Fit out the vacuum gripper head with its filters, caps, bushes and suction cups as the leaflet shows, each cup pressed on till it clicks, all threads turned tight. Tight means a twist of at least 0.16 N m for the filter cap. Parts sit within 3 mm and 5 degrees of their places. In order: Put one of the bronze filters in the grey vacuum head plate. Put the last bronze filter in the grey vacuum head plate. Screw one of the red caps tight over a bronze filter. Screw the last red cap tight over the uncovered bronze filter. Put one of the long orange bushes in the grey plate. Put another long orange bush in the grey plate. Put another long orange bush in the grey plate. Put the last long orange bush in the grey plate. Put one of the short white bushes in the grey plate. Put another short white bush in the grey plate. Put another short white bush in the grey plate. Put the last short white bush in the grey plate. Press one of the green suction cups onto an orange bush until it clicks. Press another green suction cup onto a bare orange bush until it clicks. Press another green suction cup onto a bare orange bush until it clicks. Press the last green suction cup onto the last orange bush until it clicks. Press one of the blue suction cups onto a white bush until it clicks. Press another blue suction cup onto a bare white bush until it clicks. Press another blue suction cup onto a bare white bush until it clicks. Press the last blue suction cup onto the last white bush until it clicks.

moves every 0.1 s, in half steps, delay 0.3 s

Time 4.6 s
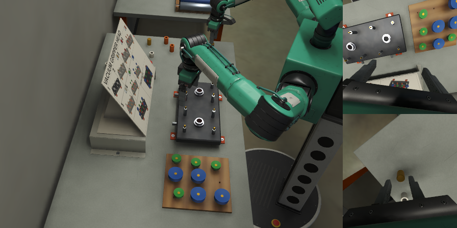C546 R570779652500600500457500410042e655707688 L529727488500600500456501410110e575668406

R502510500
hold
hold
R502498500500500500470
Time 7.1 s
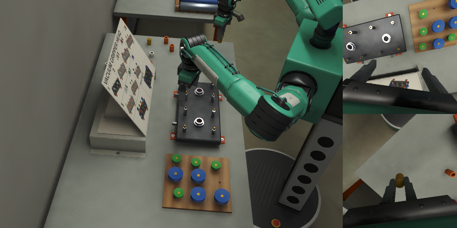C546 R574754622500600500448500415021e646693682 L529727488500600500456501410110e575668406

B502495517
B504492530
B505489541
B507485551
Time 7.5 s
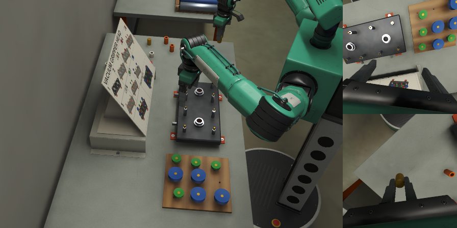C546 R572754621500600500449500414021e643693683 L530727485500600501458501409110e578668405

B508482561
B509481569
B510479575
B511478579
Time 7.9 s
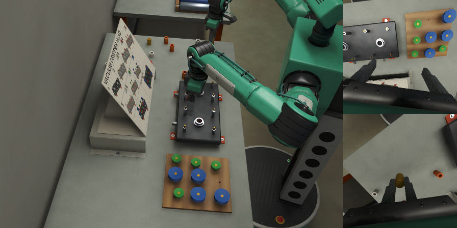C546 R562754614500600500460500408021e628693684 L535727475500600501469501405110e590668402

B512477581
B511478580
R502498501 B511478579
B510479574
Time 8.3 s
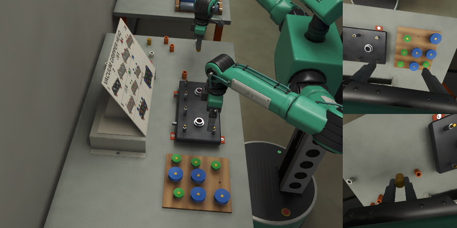C546 R542754597500600500484500401021e586693680 L551727456500600501493501400110e625668398

B510480569
B508483562
B507486552
B505489541
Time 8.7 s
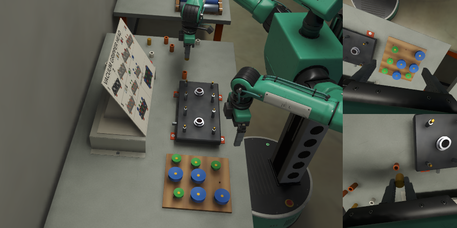C546 R530754579500600500505500400021e554693669 L569727443500600501515501401110e653668402

B504492529
B502495517
hold
hold
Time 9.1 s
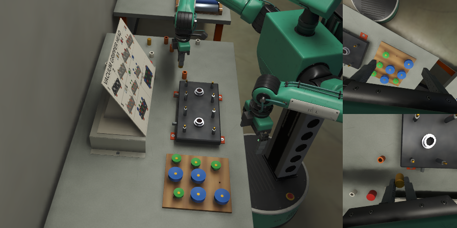C546 R524754568500600500517500401021e540693661 L579727437500600501526501403110e667668406

hold
hold
hold
hold
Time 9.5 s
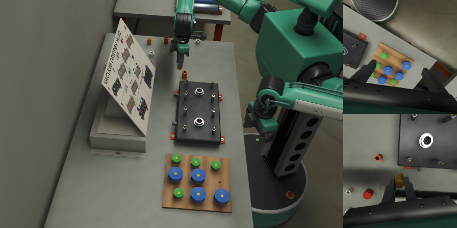C546 R524754566500600500519500402021e536693659 L581727436500600500528501404110e670668407

R525502484
R549506465
R566510449
R573510443
R574514441e477486432
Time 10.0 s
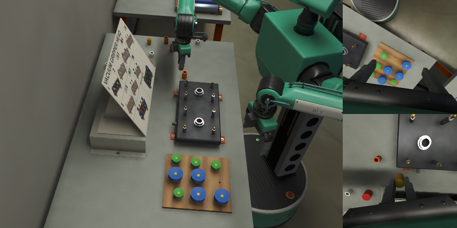C546 R527754564500600500519500402021e536693658 L581727436500600500528500404110e670668407

R569518446e479488431
R552526460e482498445
R532530478
R515522492
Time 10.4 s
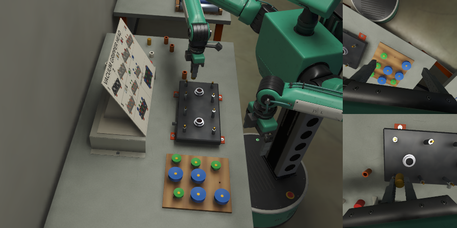C546 R541757552500600500519500402021e531691646 L581727436500600500528500404110e670668407

hold
hold
hold
R503506497
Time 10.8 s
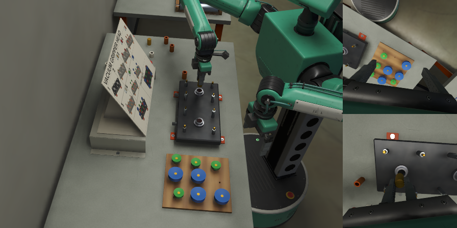C546 R547762547500600500519500402021e528691638 L581727436500600501528501404110e670668407

R503516495
R503520495
R502518500
R502514501
R503510503
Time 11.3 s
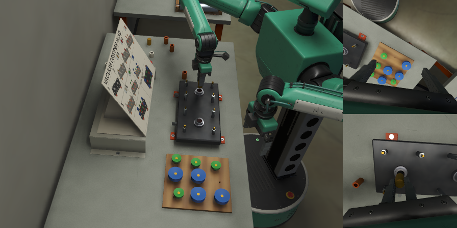C546 R547764546500600500519500402021e528692636 L581727436500600501528501404110e670668407

R500508502
R500508502
hold
hold
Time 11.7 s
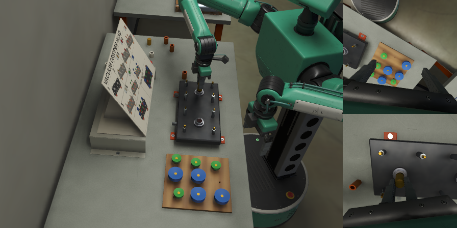C546 R547767546500600500519500402021e527694636 L581727436500600501528501404110e670668407

hold
R502512501
R502526501
R501526504
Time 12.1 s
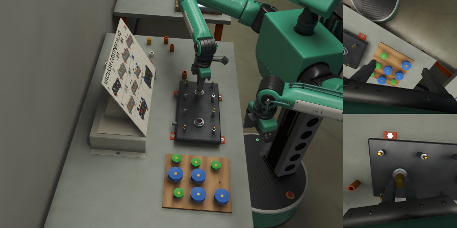C546 R547769546500600500519500402021e527695635 L581727436500600501528501404110e670668407

R501514504500500500515
hold
hold
hold
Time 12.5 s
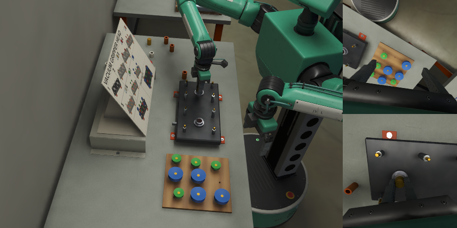C546 R547773546500600500519500402021e526697635 L581727436500600501528501404110e670668407

hold
hold
R500464502500502500500
R499428506500504500506e514460513
R491408521500508500500e522450532
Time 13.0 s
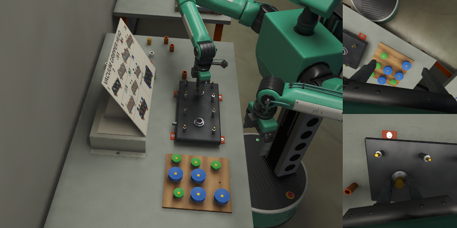C546 R547773546500600500519500402036e526697635 L581727436500600501528501404110e670668407

R481414542500510500500
R465444568500512500500
R454478590500512500500
R448504599500512500500e539522600
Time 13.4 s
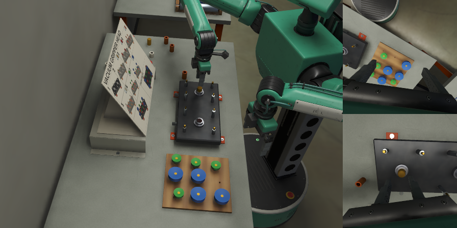C546 R546759548500600500515500401042e528691638 L581727436500600501528501404110e670668407

R448512599500512500500
R448516599500512500500
R448516599502512500500
R448516597502512501500e550528578
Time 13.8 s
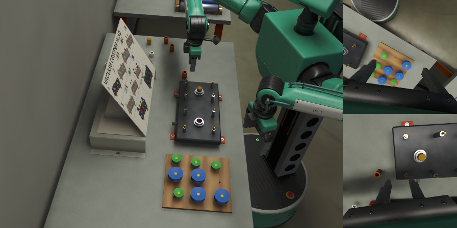C546 R536755566500600499506499400042e536691657 L581727436500600501528501404110e670668407

R450518597500512502500e552526570
R450518599500512500500
R450516599502514500500
R448516597502514501500
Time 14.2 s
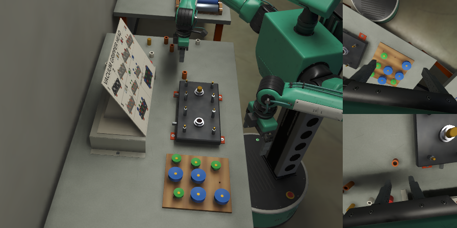C546 R525759587500600500498500400042e546698676 L581727436500600501528501404110e670668407

R448516597500512502500
R448516597500512500500
R450516597500512500500e538512530
R450516597502512501500e530508521
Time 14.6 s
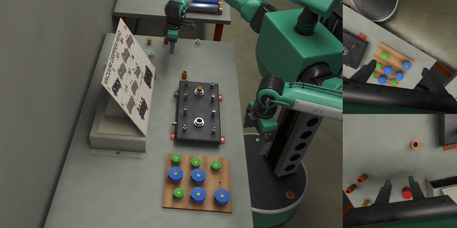C546 R514763607500600500488500401042e557705688 L581727436500600501528501404110e670668407

R448514597502512501500
R449516595500512500500
R448516597500512500500
R448518597502512501500
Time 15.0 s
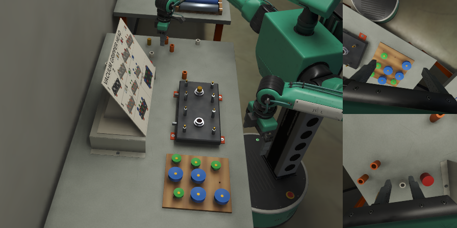C546 R503766627500600500480500402042e566709695 L581727436500600500528501404110e670668407

R453522592502512501500
R465530568500510502500
R478532543500508502500
R490522519
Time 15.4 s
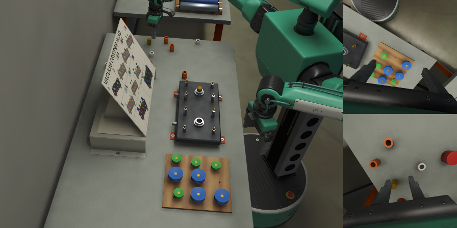C546 R492770648501600500472500404042e570712698 L581727437500600500528500404110e670668407

hold
hold
hold
R502498500
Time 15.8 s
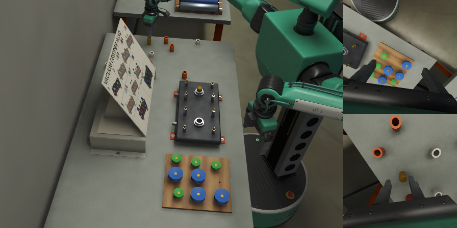C546 R487776656500600500467500406042e571714699 L581727437500600500528500404110e670668407

hold
R501498498
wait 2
R502498500
hold
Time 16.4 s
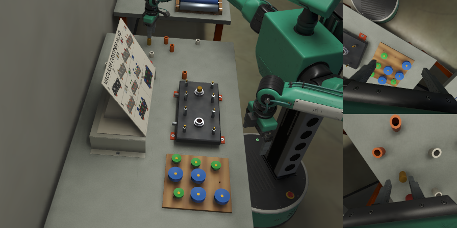C546 R487776656500600500467500406042e571714699 L581727437500600500528500404110e670668407

R500500500
R496504499
R491508498
R489512497
R489514498
R494522499
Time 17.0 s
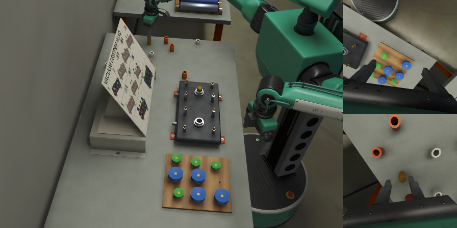C546 R486777655500600500467500406042e569714698 L581727437500600500528500404110e670668407

R500532500
R502530500e490500494
R502522500e495494495
Re495498497
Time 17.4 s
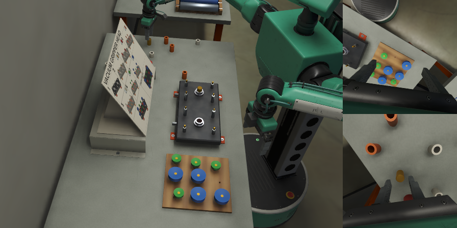C546 R484780655500600500467500406042e568714697 L581727436500600500528500404110e670668407

hold
hold
R502500500500500500470
R502498500
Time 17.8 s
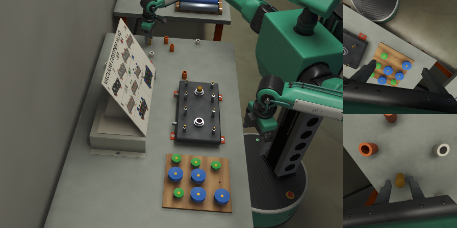C546 R484785655500600500467500406042e567714696 L581727437500600500528500404110e670668407

hold
hold
hold
hold
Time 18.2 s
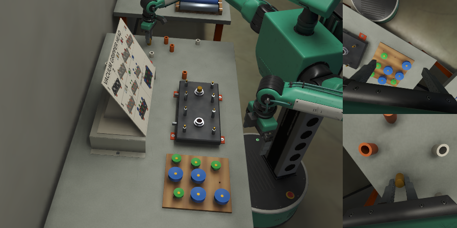C546 R484785655500600500467500406021e567714696 L581727437500600500528500404110e670668407

R509468485
R515442468
R525440436
R538456410
R542468395e475484481
